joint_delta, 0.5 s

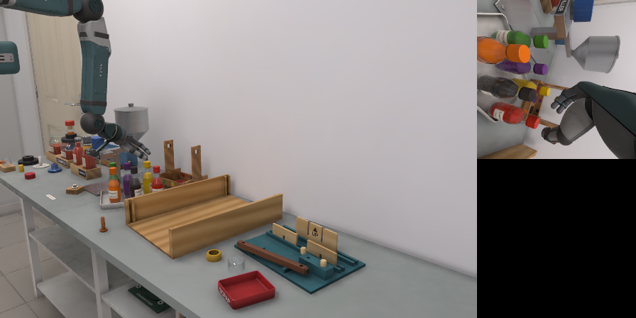R joints 3 84 105 -68 -63, 566 -46 181, 52 -56 -65, 73 68 0, 41, tips 15 19 124, 24 75 125, 6 75 125. Torso joints 980. Base. Camera -402 -1152 555, 79 56 -26, 58 -82 0

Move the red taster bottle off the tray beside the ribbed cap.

R501518481501501499t500501500i500501500m500500500
